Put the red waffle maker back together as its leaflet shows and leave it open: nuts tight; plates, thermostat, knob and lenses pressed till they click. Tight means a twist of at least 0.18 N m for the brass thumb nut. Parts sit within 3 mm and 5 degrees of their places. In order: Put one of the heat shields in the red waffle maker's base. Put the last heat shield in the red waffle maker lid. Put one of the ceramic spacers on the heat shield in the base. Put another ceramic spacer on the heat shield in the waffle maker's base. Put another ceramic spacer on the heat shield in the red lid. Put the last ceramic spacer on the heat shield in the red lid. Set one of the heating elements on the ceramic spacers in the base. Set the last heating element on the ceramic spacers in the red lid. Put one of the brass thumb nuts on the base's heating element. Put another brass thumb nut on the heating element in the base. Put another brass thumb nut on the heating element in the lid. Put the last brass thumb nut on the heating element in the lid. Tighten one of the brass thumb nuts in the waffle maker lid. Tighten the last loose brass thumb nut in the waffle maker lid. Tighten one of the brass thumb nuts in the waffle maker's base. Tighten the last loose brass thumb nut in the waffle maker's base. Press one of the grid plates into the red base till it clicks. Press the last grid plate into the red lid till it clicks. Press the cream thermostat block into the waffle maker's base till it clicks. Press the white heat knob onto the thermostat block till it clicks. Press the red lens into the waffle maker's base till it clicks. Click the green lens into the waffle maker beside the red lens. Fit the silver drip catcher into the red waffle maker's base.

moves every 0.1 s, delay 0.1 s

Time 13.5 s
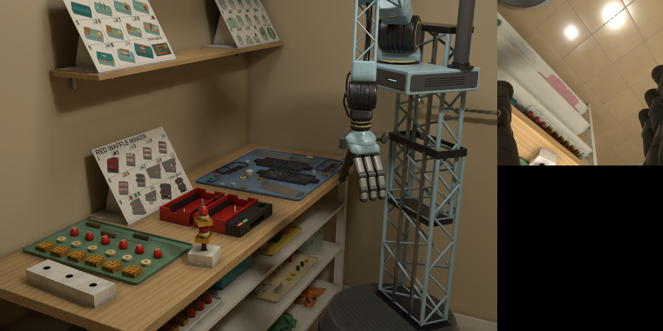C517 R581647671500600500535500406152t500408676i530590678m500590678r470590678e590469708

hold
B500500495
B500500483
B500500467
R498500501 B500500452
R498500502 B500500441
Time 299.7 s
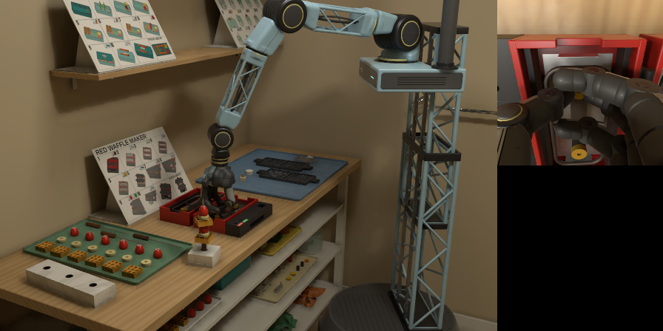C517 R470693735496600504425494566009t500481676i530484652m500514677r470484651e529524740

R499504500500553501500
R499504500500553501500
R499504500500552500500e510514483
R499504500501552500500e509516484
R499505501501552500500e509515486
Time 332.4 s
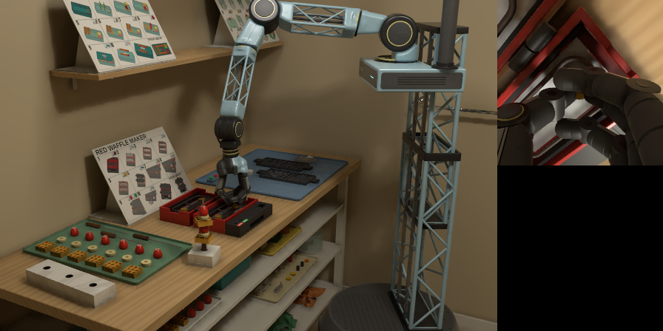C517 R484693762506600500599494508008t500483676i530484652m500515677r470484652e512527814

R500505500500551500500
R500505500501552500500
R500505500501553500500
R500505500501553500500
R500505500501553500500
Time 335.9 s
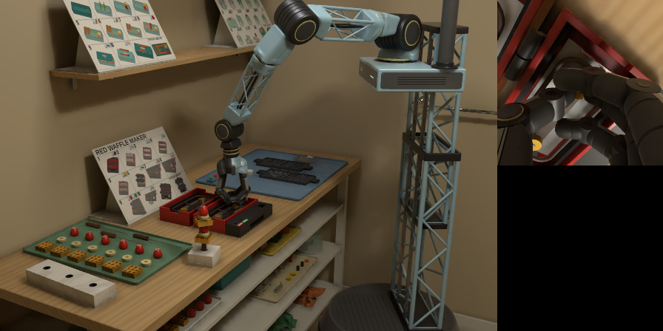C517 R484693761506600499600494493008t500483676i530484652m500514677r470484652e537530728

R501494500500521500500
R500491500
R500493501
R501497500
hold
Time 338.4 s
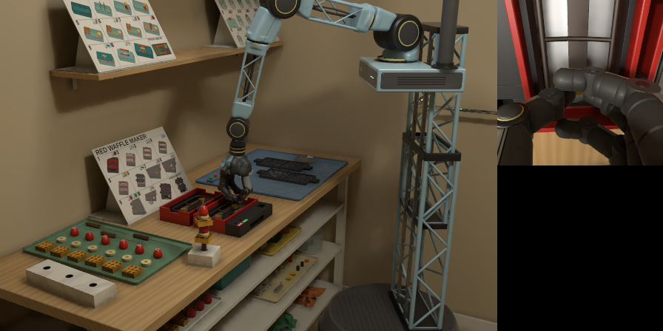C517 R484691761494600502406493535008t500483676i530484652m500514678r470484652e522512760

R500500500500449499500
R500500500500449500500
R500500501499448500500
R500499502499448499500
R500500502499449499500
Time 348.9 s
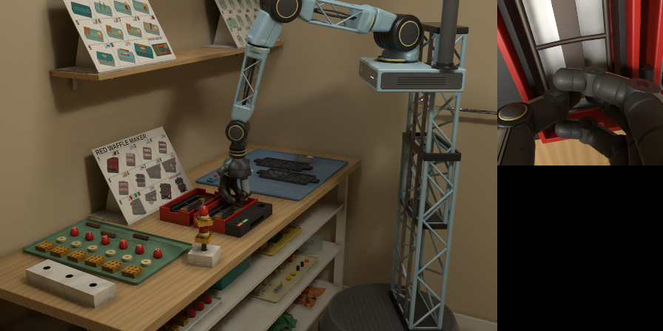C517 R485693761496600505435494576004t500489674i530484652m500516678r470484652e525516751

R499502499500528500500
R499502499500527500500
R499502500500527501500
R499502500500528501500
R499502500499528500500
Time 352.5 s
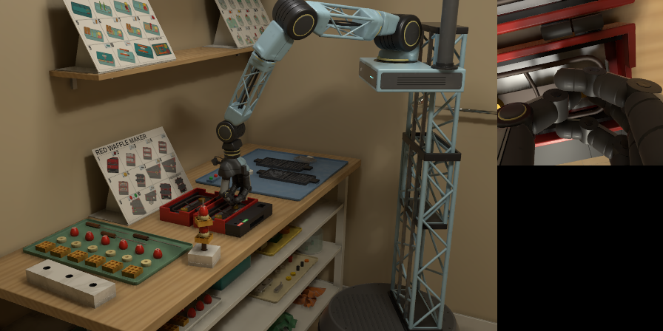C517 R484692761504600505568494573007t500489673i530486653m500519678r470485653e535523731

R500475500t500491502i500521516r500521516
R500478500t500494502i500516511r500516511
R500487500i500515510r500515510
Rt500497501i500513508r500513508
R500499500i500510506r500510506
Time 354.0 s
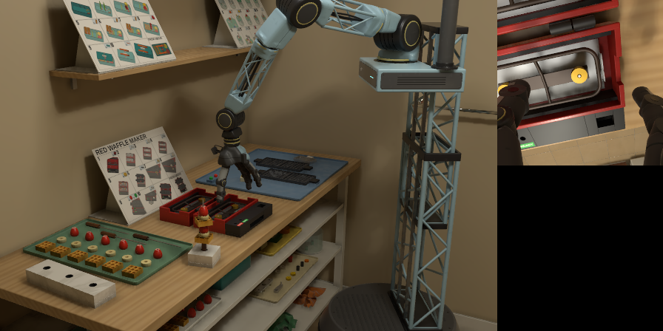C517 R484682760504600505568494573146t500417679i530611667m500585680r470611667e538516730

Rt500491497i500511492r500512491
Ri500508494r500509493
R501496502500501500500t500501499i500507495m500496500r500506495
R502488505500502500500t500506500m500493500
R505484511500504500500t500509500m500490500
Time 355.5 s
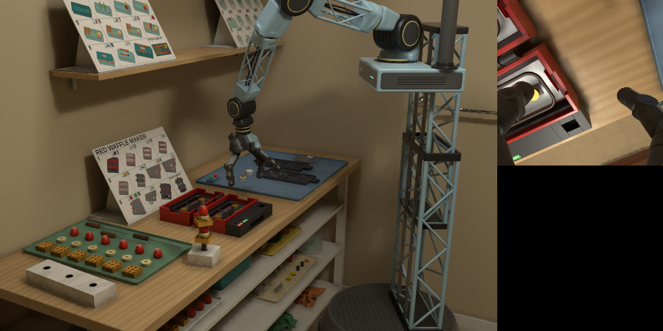C517 R497677784507600504586492550094t500435676i530625657m500552678r470625657e532507743

R512501524500509499500t500509500m500488491
R513501524500509499500t500509500m500489486
R513501525500508499500t500509500m500490486
R513500525500508499500t500509499m500491491
R513500525500509499500t500510494m500490496
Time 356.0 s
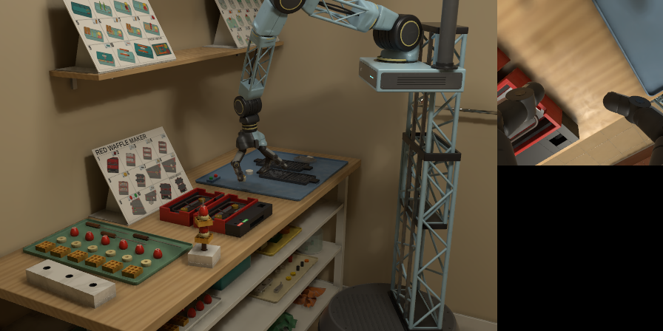C517 R504677797508600503593491536062t500448676i530625657m500533661r470625657e528505752

R513501525501509500500t500511489m500490499e493500516
R513501525501508500500t500511485m500490499e493501516
R513500525500508499500t500510487m500495500
R513500525500509499500t500510492m500495500
R513501525500509499500t500508496m500496500
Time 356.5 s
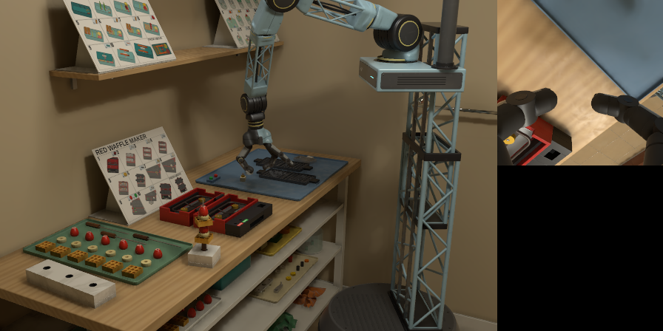C517 R510678810510600502597490521033t500466658i530625657m500522660r470625657e524505762

R512501524500509500500t500506500
R513501524500508499500t500505501
R513501525500508499500t500506501
R513501525500509499500t500506500e494503518
R513500525501509500500t500505500e495503518
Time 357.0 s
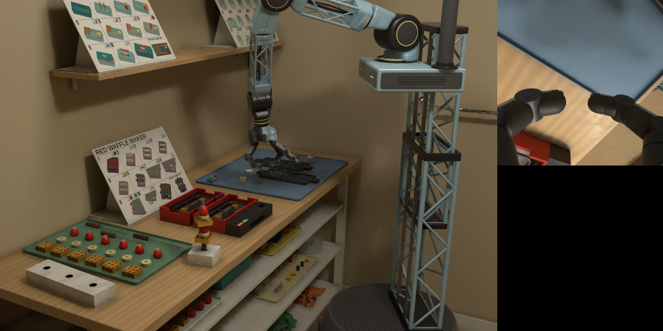C517 R517678822511599500599489506021t500474658i530625657m500518660r470625657e520505773

R513500525501509500500t500505499e495503519
R513500525500508499500t500502498i500499501m500496498r500499501e495502521
R513501525500508499500t500501500i500499500m500500501r500501500e495503522
R513501524500508499500t500501500m500499500r500500501e495504521
R513501524500509500500i500501499m500502501r500499500e495504521
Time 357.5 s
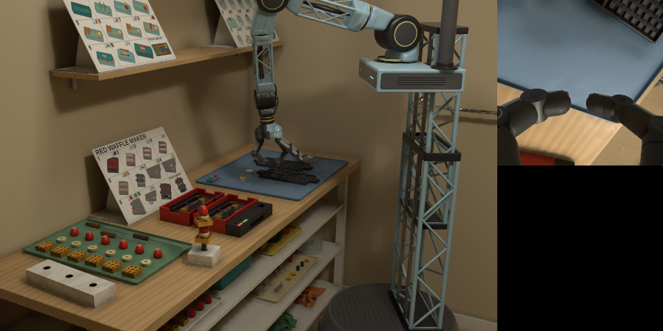C517 R523679835512599499599488490016t500478658i530623658m500517660r470625657e518507784

R513501524500509500500r500499500
R513502525500509499500t500501500r500501499
R513501525500509499500
R513502525500508499500
R513502525500508500500
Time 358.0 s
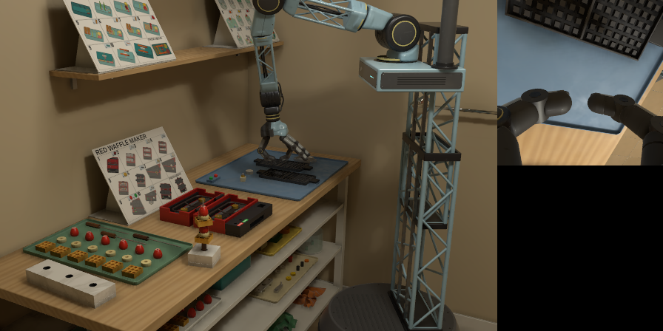C517 R530679847512599497596487475016t500479658i530625657m500518660r470625657e516509795

R513504524500508500500
R513504524500509500500e498509523
R513506524500509499500e497511520
R513507524500508499500e498512523
R512509523500508500500e498512524
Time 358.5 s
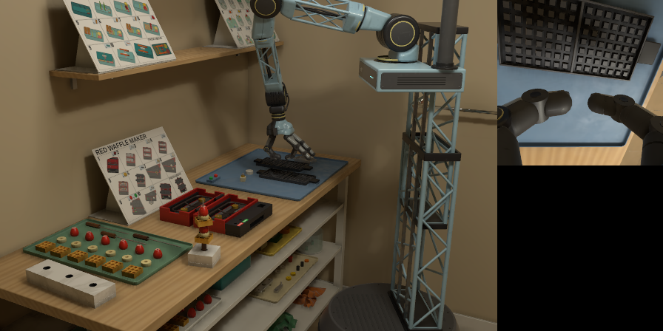C517 R536682859513599495591486461016t500479658i530625657m500518660r470625657e514513807

R512511522500508500500e498514523
R510515519500507500500e498517522
R508520515500505500500e498521520
R505523510500503500500
R503522504
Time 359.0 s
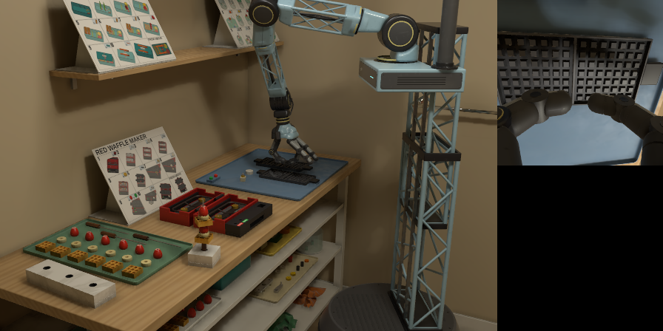C517 R541691868512599493586486451016t500479658i530625657m500518660r470625657e513523818

R501516501
R500508500
hold
hold
hold
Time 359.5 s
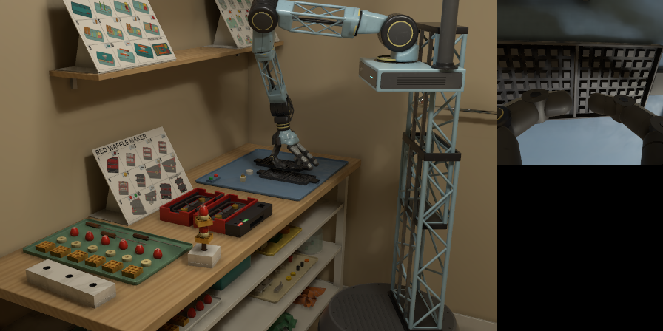C517 R541695868512599493586486451016t500479658i530625657m500518660r470625657e513526819

R500507499
R500515499
R499519500500499500500
R498516500e499517502
R500509500e499511499
hold
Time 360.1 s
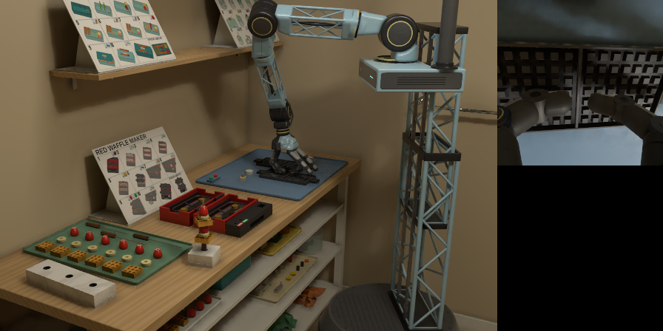C517 R541702868512599493586486452016t500479658i530625657m500518660r470625657e512533820

R500500500500500500500
R500500500
hold
Rt500502500m500498500
R500501500t500505500m500495500
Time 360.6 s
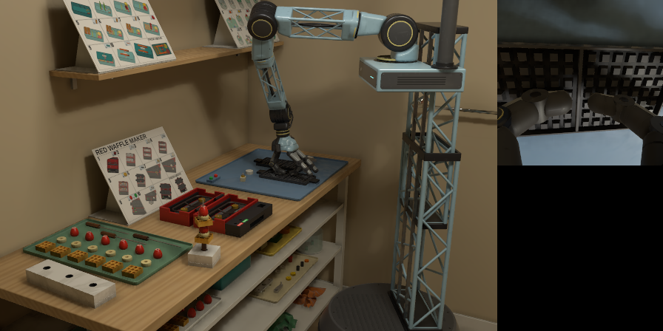C517 R541702868512599493587486452016t500479658i530625657m500518660r470625657e512533820

R500502500
R500503500t500504500m500495500
R500503500t500504500m500495500
Rm500495500
Rt500503501m500495500
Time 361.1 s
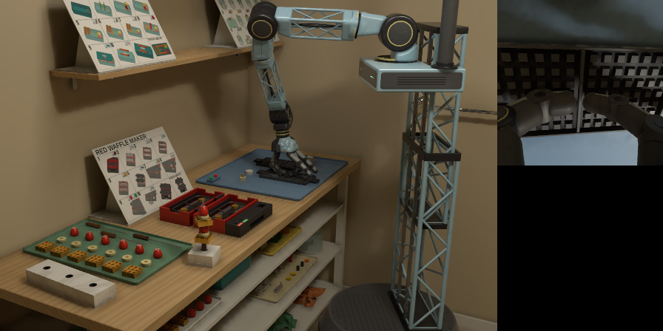C517 R540703868512599494587486452003t500485657i530625657m500511660r470625657e512534820

Rt500503501m500499500
Rt500504500
Rt500504500m500500499
R502502499t500504500
Rt500502499i500498501m500493497r500499501
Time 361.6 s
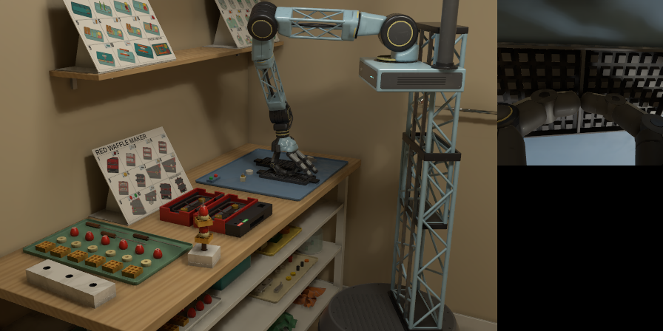C517 R540703868512599494587486452000t500489657i530625657m500510660r470625657e512534820

Rt500508495i500494505m500482489r500495505
Rt500514489i500493506m500473480r500493506
Rt500517488i500492506m500471477r500493506
Ri500492506m500470477r500492506
Ri500492506r500492506
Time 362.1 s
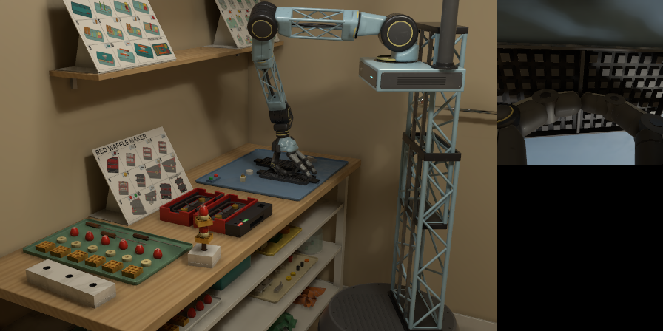C517 R541703868512599493586486452000t500489657i530616664m500509660r470618663e512534820

Ri500492505r500492506
Ri500492505r500492505
Ri500492505r500492505
Ri500492505r500494504
Ri500492504r500494503
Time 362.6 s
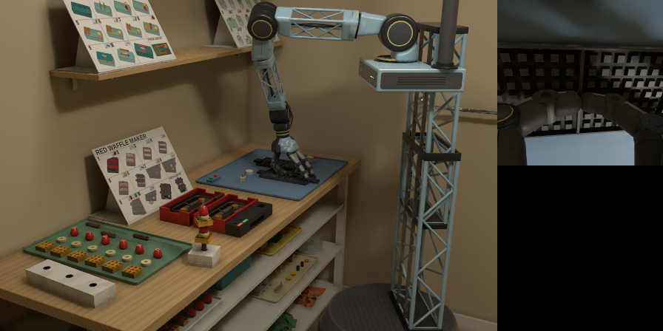C517 R541703868512599493586486452000t500489657i530604671m500509660r470605671e512534820

Ri500493503r500496502
hold
R501500500i500497502r500497501
R501499500
R501496500i500498501r500497501
R501491500r500496502
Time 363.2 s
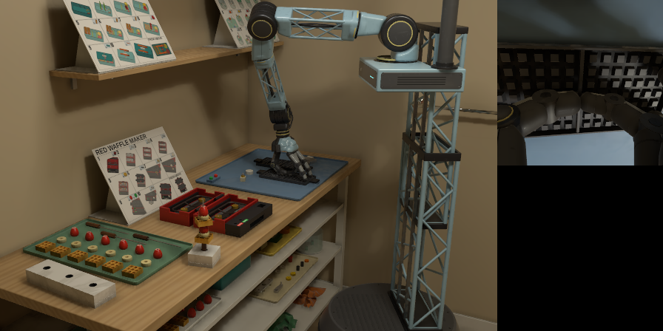C517 R541703868512599493586486452000t500489658i530596676m500509661r470598675e512533820

R500483500t500519487m500469476
R498475497500499500500
R492466487500495500500e502470480
R486462474500490500500e502466463
R478468459500485500500m500469474
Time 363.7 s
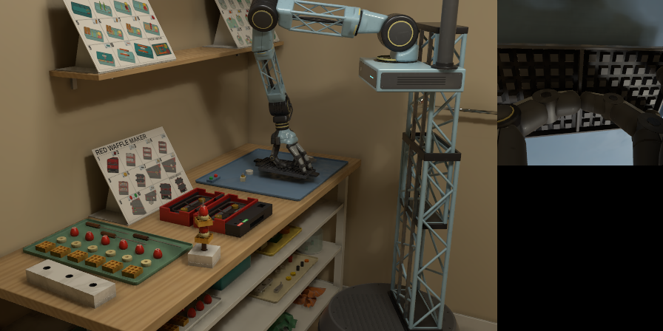C517 R538690863512599494590486458000t500489659i530595676m500508662r470594677e513521813

R473478449500481500500
R471487444500479499500
R470492444500479499500e507490441
R470495443500479500500e509495440
R470496443500479500500
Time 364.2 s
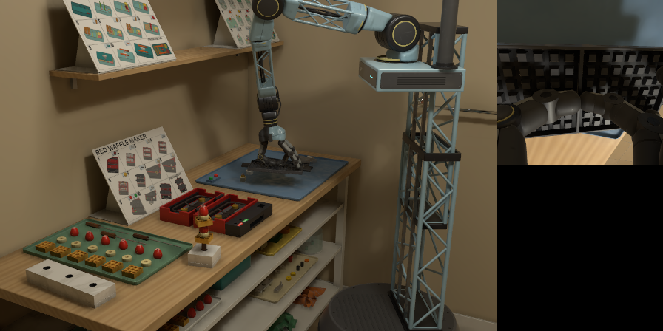C517 R524683836514599499599486492000t500489659i530595676m500508662r470594677e516512784

R470497443500479500500
R471497443500479500500
R470497443499479500500e517501447
R470497443499479500500
R470497443500479501500
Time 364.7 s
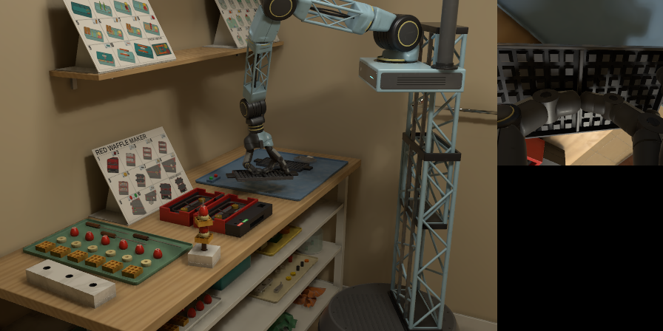C517 R509682807514599504595485529000t500489659i530595676m500508662r470594677e524512756

R470497443500479501500
R471497444500479500500
R471497444500478500500
R470497443499479501500e521509463
R470497443499479501500e521511465
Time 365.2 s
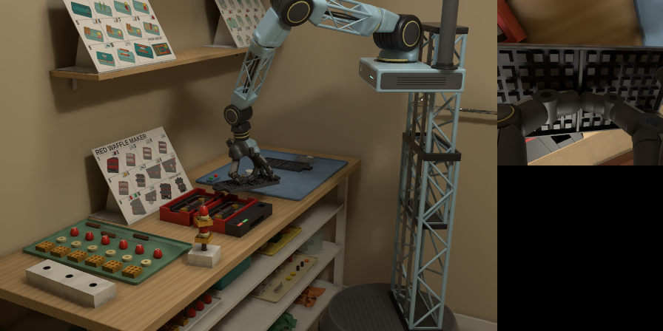C517 R493681778511599509577486562000t500489659i530595676m500508662r470594677e535516734

R471497443500479500500e519512470
R471498444500479500500e517511475
R473501449500481501500e513516479
R477506456499483501500
R486512471499489501500
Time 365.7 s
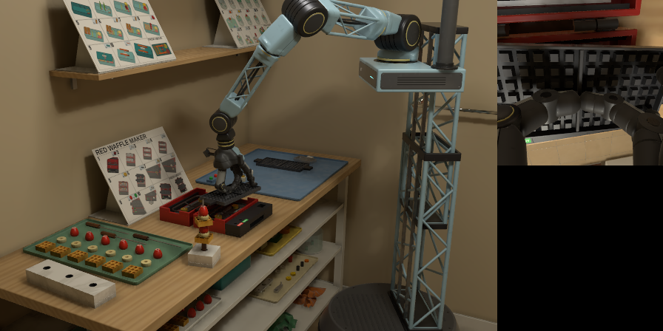C517 R479682752508599513551485585000t500489659i530595676m500508662r470594677e543524721

R494515486499495501500
R498510497
hold
hold
R500498501500500500500
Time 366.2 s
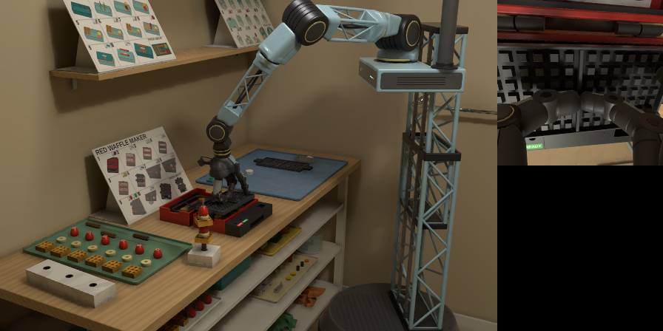C517 R477687748506599512547486587000t500489659i530595676m500508662r470594677e543528721

R500498501
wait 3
Rm500469473
hold
hold
R501499501
R501501501
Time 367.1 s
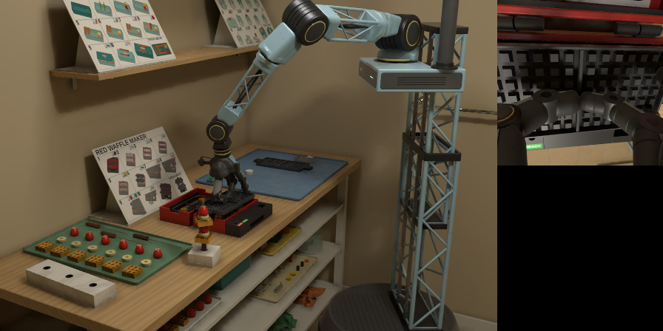C517 R477687748507599512547486587000t500489659i530595676m500508662r470594677e543528721

R501503501
R500504501
R501504501
R501504501
R501504500
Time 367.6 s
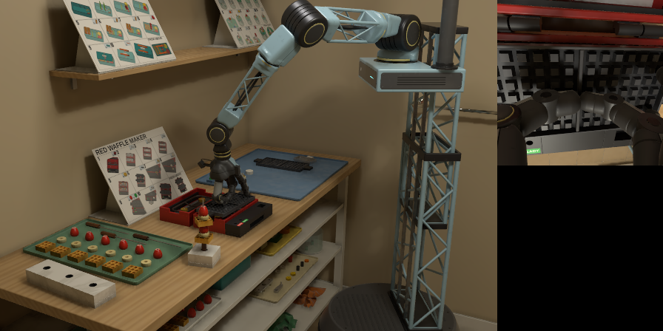C517 R478690748507599512547486587000t500489659i530595676m500508662r470594677e542530721

R500505500
R500505500
R500504500
R500503500
R500503500
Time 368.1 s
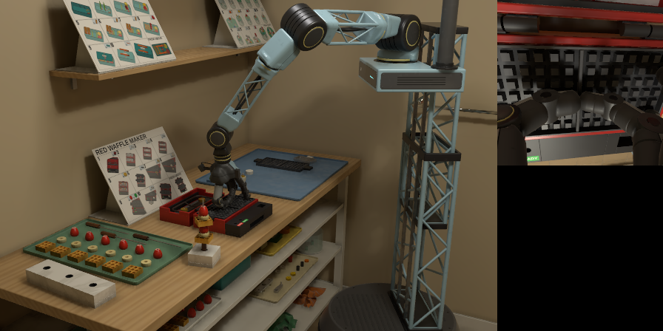C517 R477693748507599512547486587000t500489659i530595676m500508662r470594677e541533721

R500504500
R500506500
R500508500
R501510500
R501511501
